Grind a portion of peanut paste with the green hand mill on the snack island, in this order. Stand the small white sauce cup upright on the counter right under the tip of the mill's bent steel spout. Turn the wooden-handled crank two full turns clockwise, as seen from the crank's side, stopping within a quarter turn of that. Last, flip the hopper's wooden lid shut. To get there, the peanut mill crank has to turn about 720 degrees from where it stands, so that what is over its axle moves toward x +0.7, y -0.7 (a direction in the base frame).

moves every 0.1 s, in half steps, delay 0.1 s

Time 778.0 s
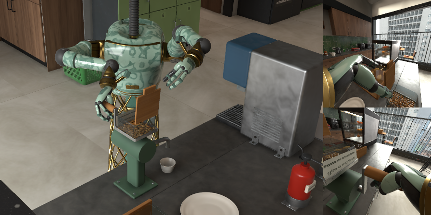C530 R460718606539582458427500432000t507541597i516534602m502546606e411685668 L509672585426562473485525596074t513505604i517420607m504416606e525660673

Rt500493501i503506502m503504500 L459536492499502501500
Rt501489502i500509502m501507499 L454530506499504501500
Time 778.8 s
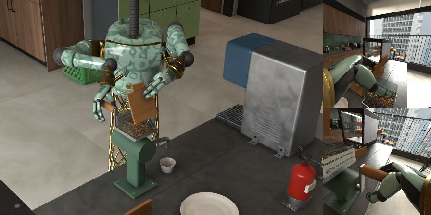C530 R457718609539582458427500432054t511506603i520573607m505572607e407684669 L491683591420557481495525597075t513505604i517418606m504416606e518657676

R423486551 L473544535500520508500i500498497e508518483
R412482527 L481544526500518508500i500501500e512524476
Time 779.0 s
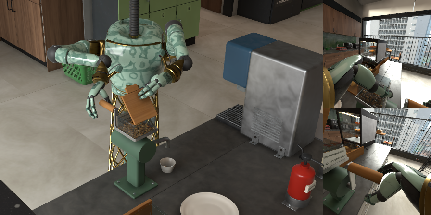C530 R451716615539582458427500432060t511503604i519575607m504576606e400684673 L488687596417553486501527596077t513505604i518416605m504415605e518656677

R411482505i499500499 L489542517499514507500
R415484492t501500500m500499499 L496540513500512506500m499502500
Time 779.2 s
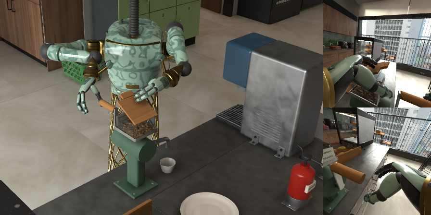C530 R441714618539582458427500432061t512503604i519576606m503576606e392684680 L485691599414551492507527596077t513505604i518415604m504415605e519658675

R425486487 L500534508500510503500i500501501
R439486490 L502526507500508503500
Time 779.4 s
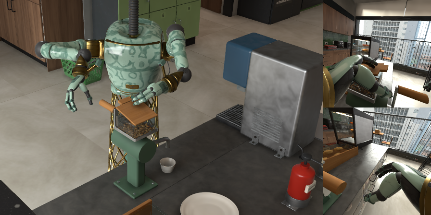C530 R431713617540582458427500432060t512503604i518575606m503576606e386685685 L484696600413549496511527596076t513505604i518416605m504415605e520660673

R462490494 L502516507
R486494501
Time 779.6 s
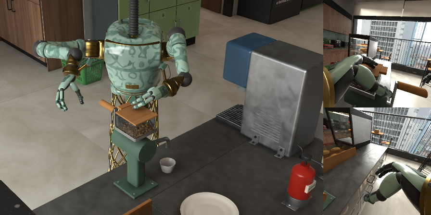C530 R424711616540582458427500432060t513503604i518576605m503575605e384686689 L484699600412548498513528595076t513505604i518416605m503417605e521662671

R499498504 Lm500501500
hold
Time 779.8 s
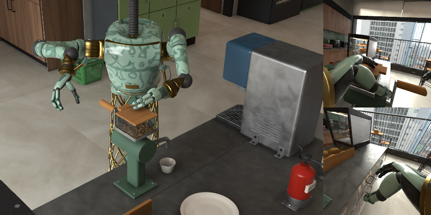C530 R421711615539582458427500432060t513503604i518576605m503575605e383686690 L484699600412547499514528595076t513505604i518417605m504415605e522662671

L503502503
Lm499502500
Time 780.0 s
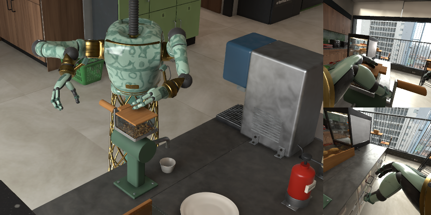C530 R421711616539582458427500432060t513503604i518576605m503575605e383686690 L484699600412547499514528595076t513505604i518417605m504415605e522662671

hold
hold
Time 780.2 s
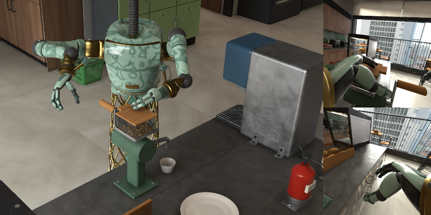C530 R421711616539582458427500432060t513503604i518576605m503575605e383686690 L484699600412548499514528595076t513505604i518417605m504415605e522662671

Lm498502500
R507498501
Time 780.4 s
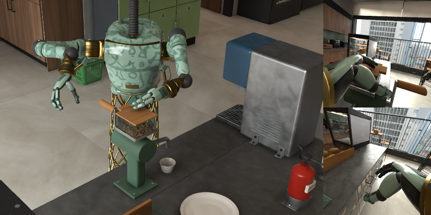C530 R421711616539582458427500432060t513503604i518576605m503575605e383686690 L484699600412548499514528595076t513505604i518417605m504415605e522662671

R509498503 Lm498503500
Lm498503501
